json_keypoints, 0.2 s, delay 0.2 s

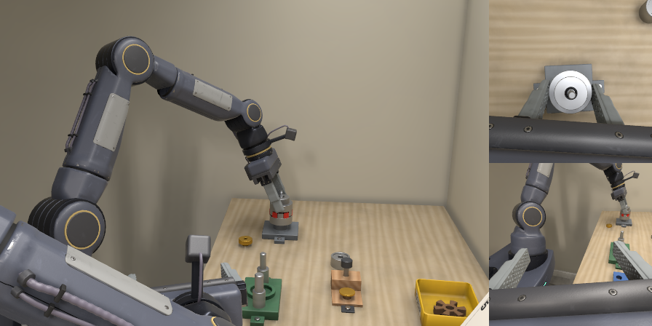R 353 -61 204, -38 92 -12, 92 39 2, 110. L 415 572 78, 41 -3 -91, -7 -100 0, 53. Base. Camera 550 -707 560, -16 94 -29, 99 17 0
{"right": {"points": [399.4, -170.8, 217.8, 293.3, -86.2, 202.3, 413.0, -35.6, 204.9]}, "left": {"points": [366.2, 575.2, 187.8, 412.7, 535.3, 78.4, 417.8, 608.3, 78.4]}, "base": [0.0, 0.0, 0.000]}

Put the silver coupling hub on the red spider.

{"right": {"points": [399.4, -170.7, 217.7, 293.4, -86.2, 202.1, 413.1, -35.6, 204.9]}, "left": {"points": [366.0, 575.5, 186.0, 412.2, 528.3, 76.5, 418.2, 616.2, 76.7]}, "base": [0.0, 0.1, 0.000]}
